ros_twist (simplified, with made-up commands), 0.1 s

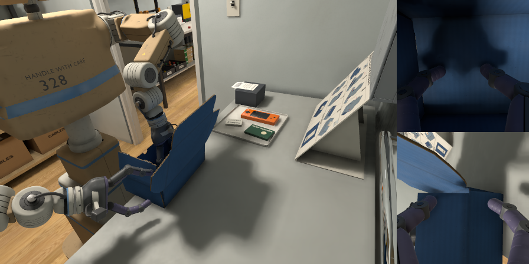R 473 -124 92, 47 82 -33, 1 -37 -93, 69, tips 0 -43 146, 0 42 146. L 416 57 19, 25 1 -97, 3 -100 0, 46, tips 0 32 146, 0 -31 147. Base. Camera 838 -388 525, -48 69 -54, 85 53 -8

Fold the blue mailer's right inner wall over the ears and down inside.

right_twist: {linear: {x: 0.000, y: 0.000, z: 0.000}, angular: {x: 0.00, y: 0.00, z: 0.00}}
right_gripper: {position: 0.069}
right_thumb: {thumb_x: 0.000, thumb_y: 0.000, thumb_z: 0.000}
right_index: {index_x: 0.000, index_y: 0.000, index_z: 0.000}
left_twist: {linear: {x: 0.000, y: 0.000, z: 0.000}, angular: {x: 0.00, y: 0.00, z: 0.00}}
left_gripper: {position: 0.056}
left_thumb: {thumb_x: 0.000, thumb_y: 0.009, thumb_z: 0.000}
left_index: {index_x: 0.000, index_y: 0.000, index_z: 0.000}
cmd_vel: {linear: {x: 0.000, y: 0.000}, angular: {z: 0.00}}
